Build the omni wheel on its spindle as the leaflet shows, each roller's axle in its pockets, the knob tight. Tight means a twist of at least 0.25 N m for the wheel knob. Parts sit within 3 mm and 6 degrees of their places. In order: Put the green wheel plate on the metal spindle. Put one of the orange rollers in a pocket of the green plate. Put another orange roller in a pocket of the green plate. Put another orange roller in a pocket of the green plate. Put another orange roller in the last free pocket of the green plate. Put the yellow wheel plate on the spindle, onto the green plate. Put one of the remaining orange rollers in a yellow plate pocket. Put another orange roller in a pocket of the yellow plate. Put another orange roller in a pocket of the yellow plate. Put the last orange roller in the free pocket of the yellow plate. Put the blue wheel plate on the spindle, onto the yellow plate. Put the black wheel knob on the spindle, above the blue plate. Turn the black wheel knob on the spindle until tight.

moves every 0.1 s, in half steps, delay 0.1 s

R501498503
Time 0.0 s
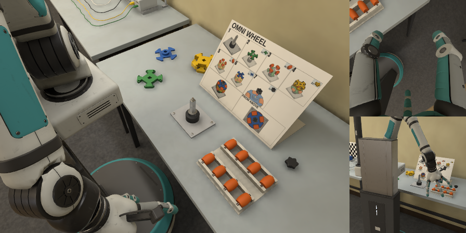C550 R477628271535593494423525441158t500410647i585472647m553573647r447573647l415472647e431492336

Ri502499499l498499499
Ri510497495l490497495
R500500500i519494489l481494489
Ri518494489l482494489
Ri516495489l484495489
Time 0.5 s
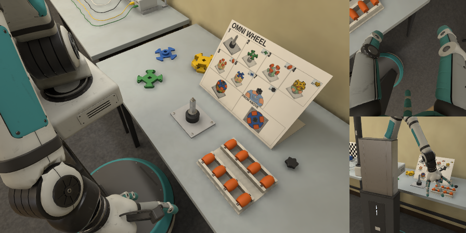C550 R477629271535593494423525441158t500410647i598468640m553573647r447573647l402468640e431492336

Ri512496491l488496491
hold
hold
hold
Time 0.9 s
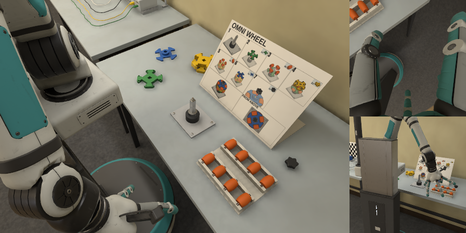C550 R477629271535593494423525441158t500410647i612463629m553573647r447573647l388463629e431492336

B499504500
B497513500
B493525500
R495496507 B490536500
B488544500
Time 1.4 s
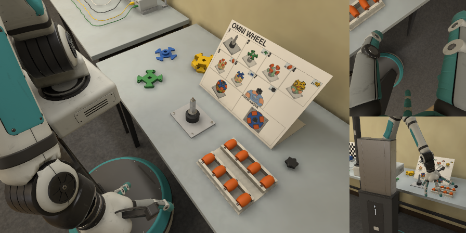C550 R473629274535594494423525441158t500410647i613463629m553573647r447573647l387463629e426492339

B487548500
B487548500
B488545500
B490538500
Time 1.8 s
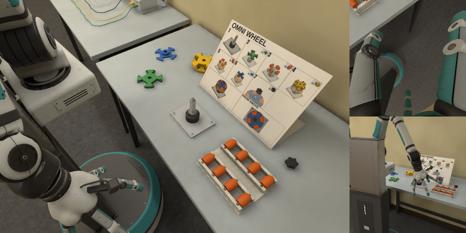C550 R455628285535593494423525441158t500410647i613463629m553573647r447573647l387463629e409492350

B492529500
B495517500
hold
hold
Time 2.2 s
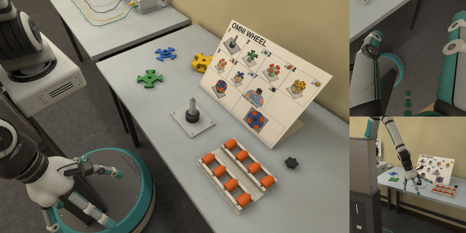C550 R443628292535593494423525441158t500410647i613463629m553573647r447573647l387463629e398492357

hold
hold
hold
hold
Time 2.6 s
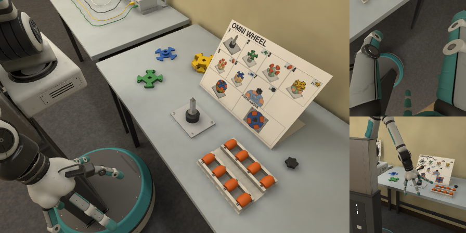C550 R444629292535594494423525441158t500410647i613463629m553573647r447573647l387463629e398492357

hold
hold
R517496516497494501500t500503500m498498500r502498500
R538490534495486502500t500507500m496495500r504495500
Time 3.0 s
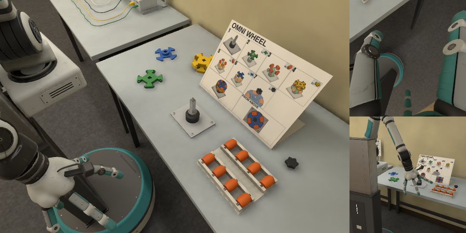C550 R444628292535594494423525441158t500410647i613463629m553573647r447573647l387463629e398492357

R560486557490474502500t500509500m495492500r505492500
R578482576488466503500t500510500m494492500r506492500
R589480587484460502500t500509500m494492500r506492500
R590480594482456501500t500507500m494492500r506492500
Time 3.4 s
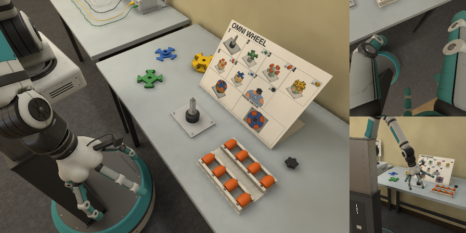C550 R458625305534594493436518425140t500422647i613463629m546563647r454563647l387463629e400491364

R586480597483454499500t500505500m494491500r506491500
R583480600483452499500t500505500m494491500r506491500
R580482602482452496500t500506500m494491500r506491500
R575484607482452496500t500507500m494492500r506492500
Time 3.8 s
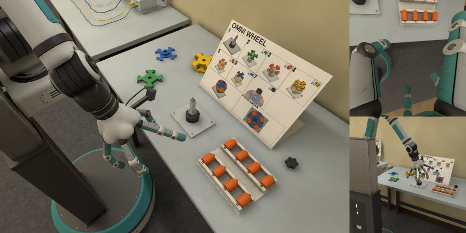C550 R476621325536593492466505406118t500429647i613463629m539553647r461553647l387463629e400489373

R569486611483452495500t500508500m497497500r503497500
R564488613485452495500t500508500m498497500r502497500
R555490618486452496500t500501500m500499500r500499500
R547492623487452494500t500503500i499500501m495494499r505494499l501500501
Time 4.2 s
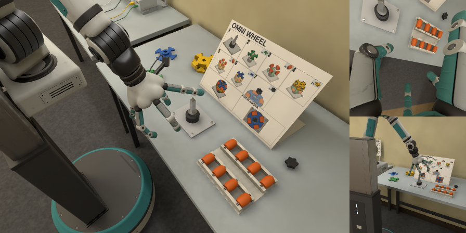C550 R491619349541591494500493400103t500439647i613463629m535548647r465548647l387463629e400488379

R532498627489450495500t500498500i500500499m499499500r501499500l500500499
R516502629490450498500t500502500
R500506631491452500500m501500500r499500500
R485510629492452503500t500511499i500501500m495493499r505493499l500501500
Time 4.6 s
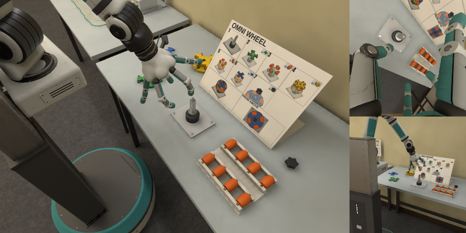C550 R496619377544590500535483408100t500439647i610464632m533546647r467546647l390464632e401488384

R467514625494452504500t500501500i503499497m500501500r500501500l497499497
R452518621493452506500t500501500m501502500r499502500
R440522613494452508500i506498494r497504500l494498494
R432526610493450512500i504499496l496499496
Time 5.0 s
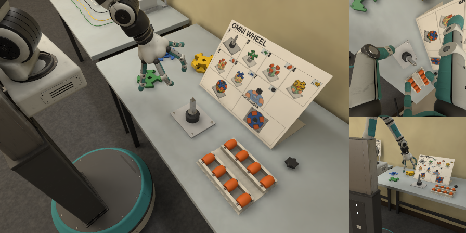C550 R489623403539592509565479427096t500443647i609465633m532545647r468545647l391465633e399488387

R431528607493450512500m501501500
R431532607492450514500i504499496l496499496
R432538606489450515500i504499496l496499496
R435544603488450517500
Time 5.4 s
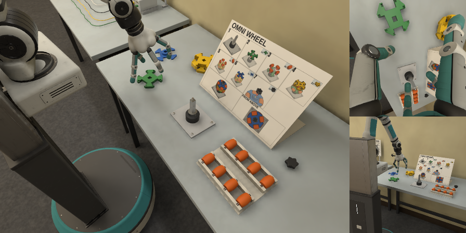C550 R474630426527595514588482457098t500443647i609465632m533546647r467546646l391465632e401488392

R438558597485452520500
R443570591485456520500
R455582574485464520500
R466588553483474519500
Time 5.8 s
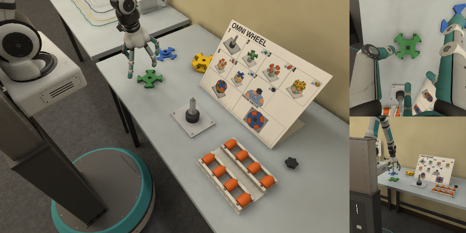C550 R461643446510599508599491491098t500443647i610465632m533546647r467546646l390465632e411493405

R482574527486484516500
R492550508493492510500
R498524499
R499506497499500502500
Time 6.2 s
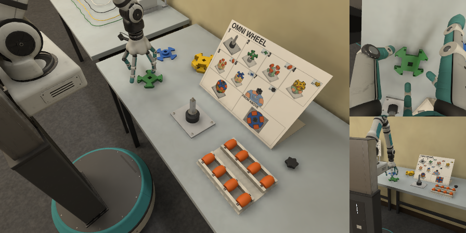C550 R457657452500600500600500502098t500443647i610465632m533546647r467546646l390465632e423502420

hold
hold
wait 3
R500498496
hold
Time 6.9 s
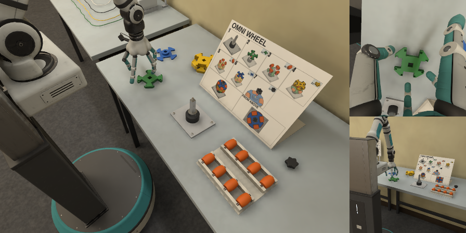C550 R457657452500600500600500501098t500443647i610465632m533546647r467546646l390465632e424503421

hold
hold
R504510495
R508522492
R510534491
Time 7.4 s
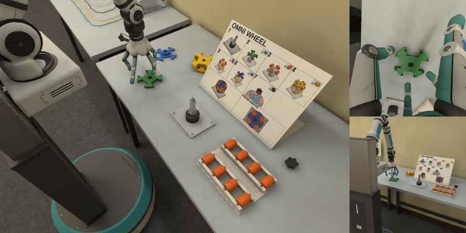C550 R457658451500600500600500501098t500443647i610465632m533546647r467546646l390465632e425504421

R510540493
R507542494
R502538496
R500530496
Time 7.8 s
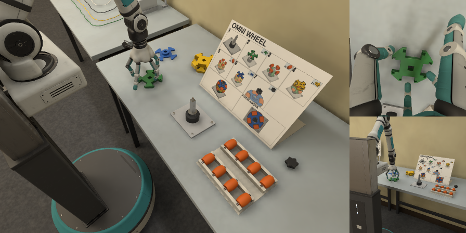C550 R459666450500600499600500501098t500443647i610465632m533546647r467546646l390465632e431509425

R499520497
hold
hold
hold
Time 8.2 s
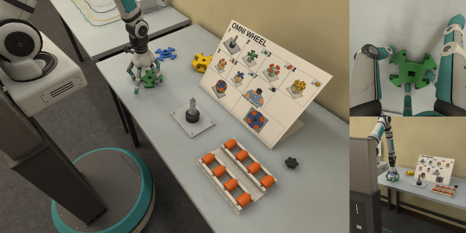C550 R459671450500600500600500501098t500443647i610465632m533546647r467546646l390465632e433513427

hold
Rt500504500m498497500r502497500
Rt500507500m496494500r504494500
Rt500510500m494492500r506492500
Rt500511500m493491500r507491500
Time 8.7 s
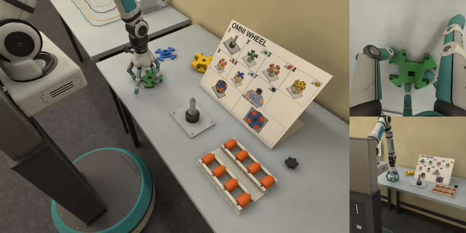C550 R459671450500600500600500501089t500448647i610465632m531542647r469543646l390465632e433513427

Rt500502499i503499497m499499500r501499500l497499497
Rt500507498i501499499m497495499r503495499l499499499
Rt500514496i498500501m493491497r507490497l502500501
Rt500517496i495501504m491488497r509488497l505501504
R501490498t500519495i494502505m490487496r510487496l506502505
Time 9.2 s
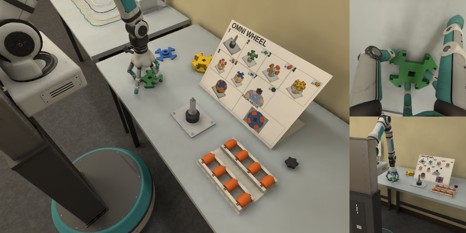C550 R459671450500600500600500501082t500451646i607465634m529539646r471540646l393465634e433513427

R501476498i496501503l504501503
R507454490501502498500i497501502l503501502
R517432477501504498500
R531422455500504500500i498501502l502501501
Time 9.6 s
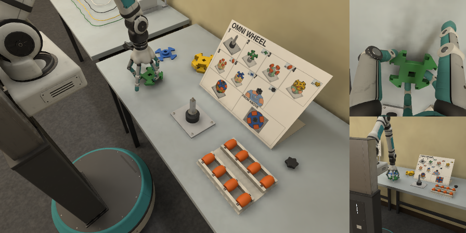C550 R460665449500600500600500500081t500452646i601467639m529539646r471540646l399467639e431509424

R549424432500506500500i497501502l503501502
R562432418499508502500t500517496i498501501l504501502
R567440411499510502500i500500499l504501503
R571448409500510500500
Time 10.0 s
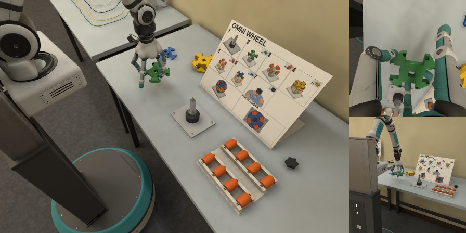C550 R471649435500600500600500496081t500452646i595469643m529539646r471540646l403468642e426500410

R571454407498510499500
R572456405498510499500l497499498
R573458403498510499500
R575462404498508499500
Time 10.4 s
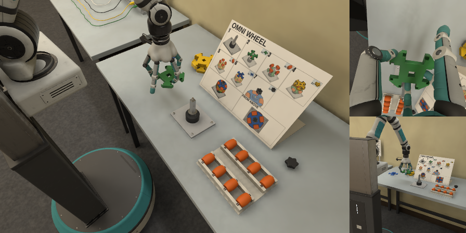C550 R487639415500600501599501488081t500452646i595469643m529539646r471540646l403468642e426497398

R575468404498508499500
R571478407498508499500
R563492416498506499500
R547506438498504499500
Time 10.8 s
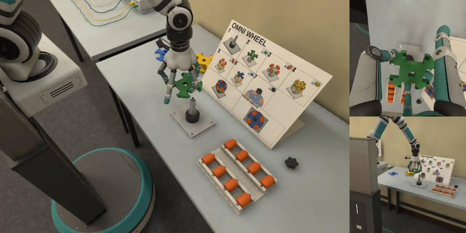C550 R502634395499600501598501482081t500452646i595469643m529539646r471540646l402468641e430498390

R526518466
R508518486
R499510497
R497500501
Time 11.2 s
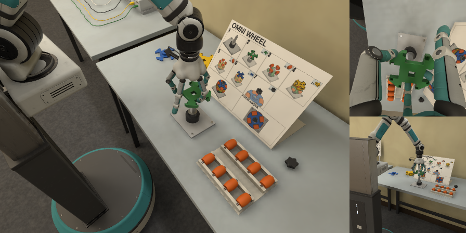C550 R507637389499600500598501481081t500452646i595469643m529539646r471540646l402468641e436502387

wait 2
Rm489488497r511487497
hold
R496498500
hold
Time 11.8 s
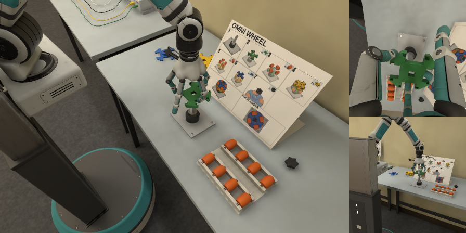C550 R507637389500600500598500481081t500452646i595469643m529540647r471540647l402468641e436502387

hold
hold
R497504501
R496512500
R496518500
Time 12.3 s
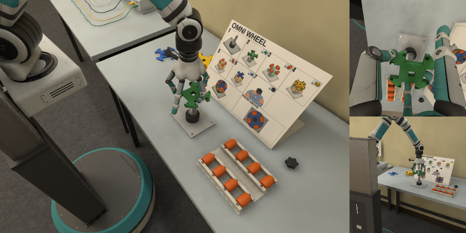C550 R507638389500600500598500481081t500452646i595469643m529540647r471540647l402468641e436502387

R496518498
R498518499
R498518499499502497500
R498522499
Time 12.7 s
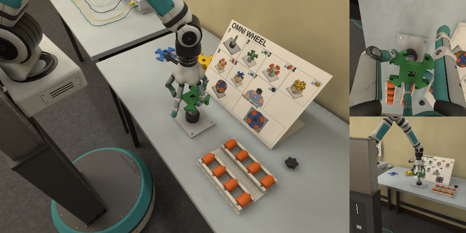C550 R507643389500600500598500481081t500452646i595469643m529540647r471540647l402468641e439504387

R498528499500500500500
R498536499
R498542499
R498542499
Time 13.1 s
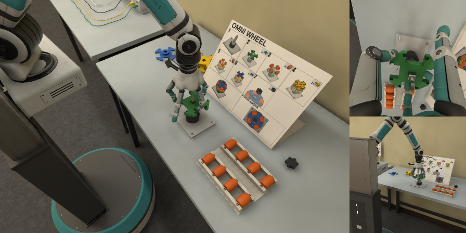C550 R507650389500600499598500480082t500452646i595469643m528540647r471540647l402468641e443507387

R498540499
R498530499
R498518499
R498506499
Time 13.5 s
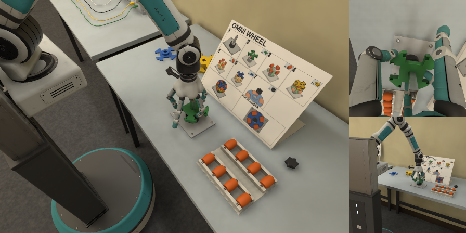C550 R507658389500600499598500480082t500452646i595469643m528540647r471540647l402468641e448512388

R498500499
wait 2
Rt500508498i502499499m495493498r506493498
Rt500501500i501500500m500500501r500500501l499500500
Rt500499500m500501500r500501500
Rm500501500r500501500
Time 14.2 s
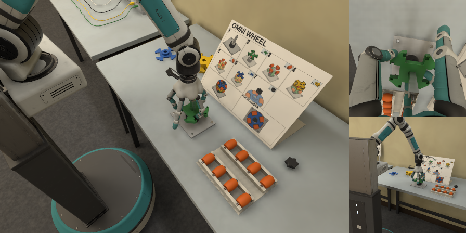C550 R507659389500600499598500480083t500451646i595469643m529540647r470541647l402468641e449512388

Rt500499500m500501500r500501500
Rt500499500i502499499m501501500r499501500
Rt500495500i505498496m503504500r497504500l497499498
R498496499t500493500i510497493m504505500r496505500l492497494
R498482499i514495490m503504500r497503500l490497492
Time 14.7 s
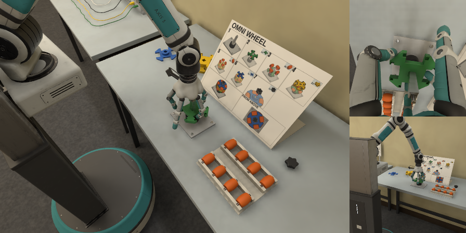C550 R507659389500600499598500480088t500449647i595469643m530543647r469543647l401468640e449512388

R498462499t500497500i513496490l492497493
R498434499i507498494l493498494
R498414499i504499496
R498420499i503499497l497499497
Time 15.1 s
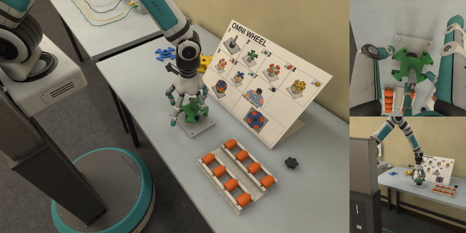C550 R507651389500600499598500480098t500443647i609465633m533546647r466546647l391464632e444508387

R496442500i503499497
R497470501l499500499
hold
hold
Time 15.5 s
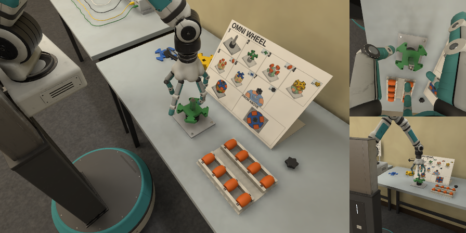C550 R506638389500600499598500480098t500443647i612464630m533546647r466546647l388464630e436502387

hold
R502478496499504497500t500502500m499498500r501499500
R509460489494510493500t500505500m497496500r503496500
R538462468490522487500t500509500m495493500r505493500
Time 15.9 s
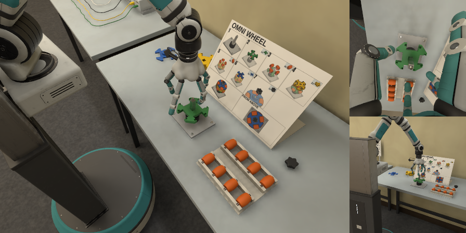C550 R507637389501600499598499479098t500443647i612464629m533546647r466546647l387464629e435501387

R565478450486534481500t500510500m494491500r507492500
R579508439482542477500t500511500m494491500r507491500
R580534437479546473500t500511500m493490500r507491500
R571550442479546473500t500511500m493490500r507490500
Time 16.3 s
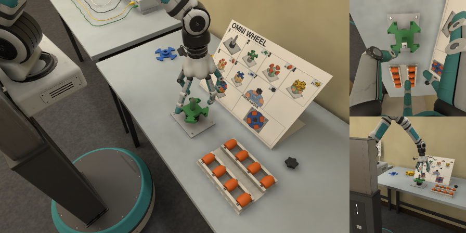C550 R519633380512599488590484459076t500455647i612464629m527538647r473538647l387464629e437502386

R561558446479544473500t500511500m493490500r507490500
R553566449481542474500t500508500
R544574449482540477500t500505498i499500501m496495498r504495498l501500501
R536578452485534480500t500501500i501500500m498498499r502498499l500499500
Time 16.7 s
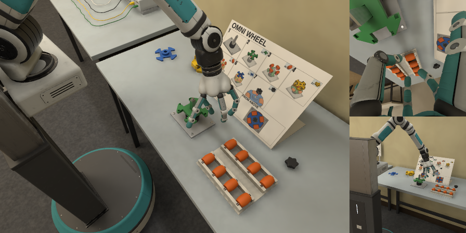C550 R534645367522592469567462436049t500468647i612464629m519526647r481527647l387464629e450513386

R524562465489522484500t500501500l500499500
R511540479493512490500t500506498i498501502m497495498r503495498l502501502
R502516490t500501500i499500500m500499500r500499500l500501500
R499504497t500501500m500499500r500499500
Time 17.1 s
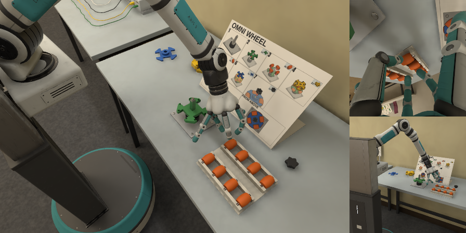C550 R540658359524587457550451429042t500471646i612464630m517524646r483524646l388463629e459525386

Rt500505499i501499499m497496499r503496499l502501502
Rt500500501i504499496m500500501r500501501l499499499
R498500499t500501500i504499497m499499500r501499500l500499500
R499510493t500497501i504499496m501502501r499502501l499499499
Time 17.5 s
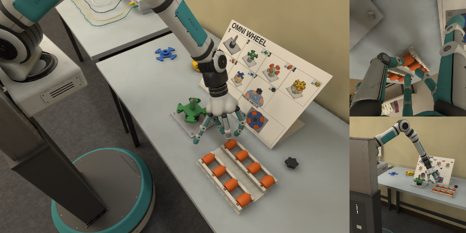C550 R540659359525587457550450429035t500475645i610464632m515521645r485521645l388464630e460526386

R504522486t500498501i503499497
R505530483
R508532482
R506524485
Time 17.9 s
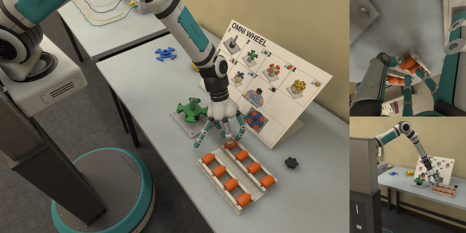C550 R541663356524587457550450429039t500472647i613464629m516522646r484522646l387463629e462529385

R502516490
hold
hold
Rt500501500
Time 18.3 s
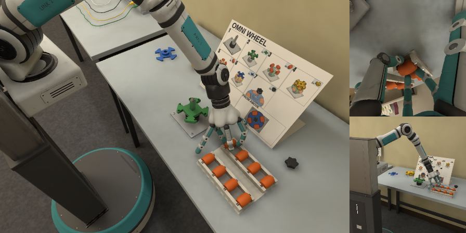C550 R542667354525587457550450429039t500472647i613463629m516522646r484523646l387463629e464533383

Rt500504500m498498501r502498501
Rt500508500m496495501r504495501
Rt500501500m494492500r506492500
R498498499498502499500m496495499r503495499
Rt500505498i499500500m499497498r501498498
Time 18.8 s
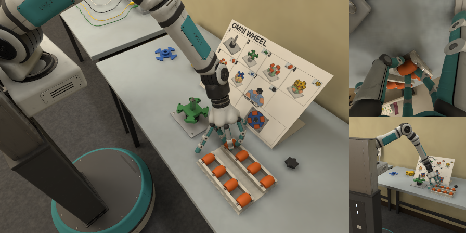C550 R542667354525587457550450429032t500473648i613464629m513519648r487519648l387463629e464533383

R498500499500500500500t500510496i497501503m498497497r502497497l502501502
Rt500513495i494502505m496495496r504495496l505502505
Rt500507497i494502505m496495497r504495497l506502505
Rt500507497i494502505m496494497l506502505
